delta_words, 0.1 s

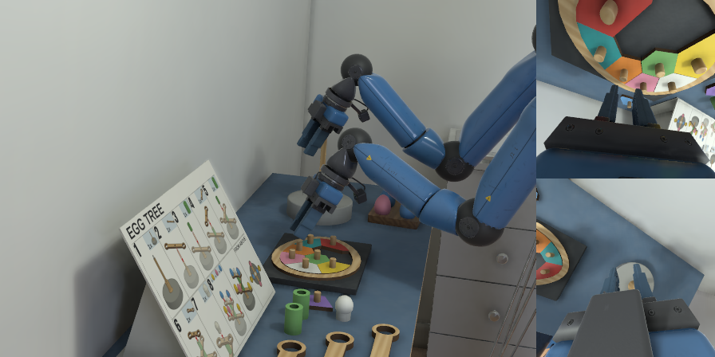R 120 482 1923, -46 88 8, -41 -29 86, 28. L 99 610 1675, -49 87 -10, 20 0 -98, 28. Base. Camera 686, 1 28 96, 100 -5 0

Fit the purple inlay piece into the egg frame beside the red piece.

R right 0 L right 4 up 24 near 34 cw 5 B500500500
